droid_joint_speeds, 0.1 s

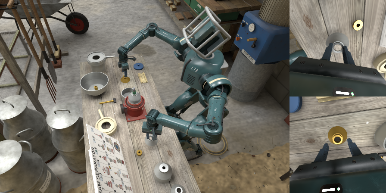R joints 102 57 -114 90 -83 77 25, 492 -345 793, 0 0 -100, -11 99 0, 60. L joints 104 59 -112 106 -86 78 -69, 448 290 809, 1 0 -100, 91 -41 1, 32. Torso joints 262. Base. Camera 654 885 1854, -18 -65 -74, -97 25 1

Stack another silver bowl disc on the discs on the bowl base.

[0.00, 0.01, 0.00, 0.02, -0.01, -0.01, 0.02, 0.45, 0.17, -0.46, 0.29, 0.00, 0.29, 0.25, 0.37, 0.79, 0.007, 0.000, 0.000, 0.00]
